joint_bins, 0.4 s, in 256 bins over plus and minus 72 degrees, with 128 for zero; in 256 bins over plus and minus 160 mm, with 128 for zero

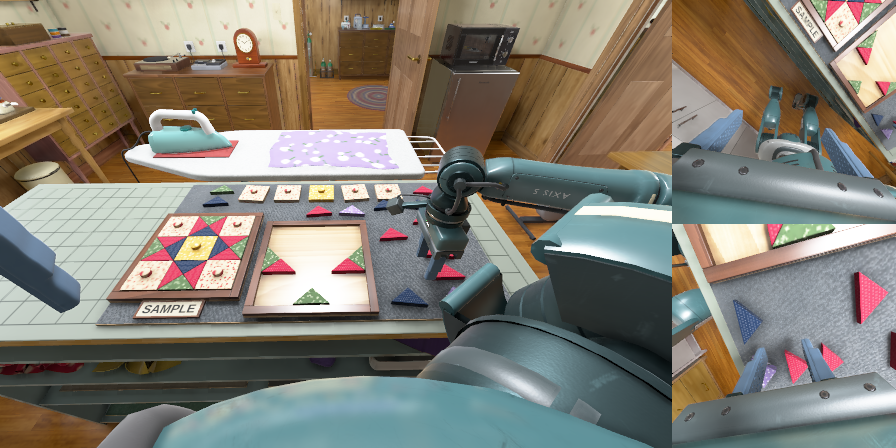R joints 105 105 -112 137 -96 88 -24, 251 -382 64, -2 2 -100, 83 -55 -3, 48. L joints 146 37 -100 120 -40 90 -101, 269 106 332, 0 0 -100, 0 -100 0, 110. Torso joints 396. Base. Head -35 43. Camera 97 -48 469, 60 -42 -68, -58 -82 0

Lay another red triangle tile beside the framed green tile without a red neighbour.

127 144 127 122 121 127 107 112 128 128 128 128 128 128 128 255 129 128 128 128 128 128
